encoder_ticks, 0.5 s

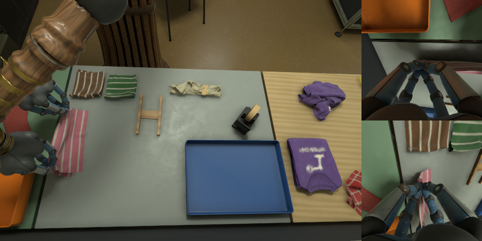R joints 58 66 -107 115 68 -73 16, 562 -147 92, 1 25 -97, 71 68 18, 0, tips 0 -10 180, 11 0 181, 1 10 181, -11 -2 180. L joints -10 83 -115 50 92 -68 108, 779 -149 93, 12 11 -99, -70 -70 -16, 4, tips 0 12 180, 10 3 180, 1 -12 180, -10 -4 179. Torso joints 429. Base. Camera 890 266 800, -37 7 -93, 1 100 7
2703,2802,834,3359,2820,1216,2234,0,0,-10,180,11,0,181,1,10,181,-11,-2,180,1936,2993,736,2618,3090,1274,3273,4,0,12,180,10,3,180,1,-12,180,-10,-4,179,429,0,0,2048

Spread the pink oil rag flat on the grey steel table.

2658,2845,874,3394,2838,1141,2304,0,0,18,162,-28,0,151,0,-29,150,26,0,152,1967,3034,750,2667,3119,1251,3272,0,0,-14,162,-27,0,152,0,25,152,25,0,153,427,0,0,2048
